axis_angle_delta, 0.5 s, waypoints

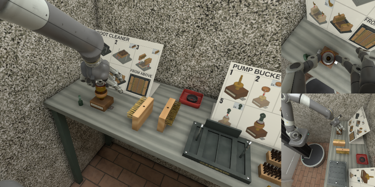R 620 220 128, 40 23 -89, 49 -87 0, 40, tips 0 -33 175, 30 95 176, 0 31 178, -30 96 176. Base. Camera 106 -239 586, 72 35 -60, 47 -88 6

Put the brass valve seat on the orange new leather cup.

position: -0.1 0.0 -2.3; rotation: 0.29 -0.94 0.18 0.1; gripper: 2.6; thumb: 0.0 2.6 -0.9; middle: 0.0 -3.8 -1.5; ring: 0.0 0.0 0.0
base: 0.0 0.0 0.0
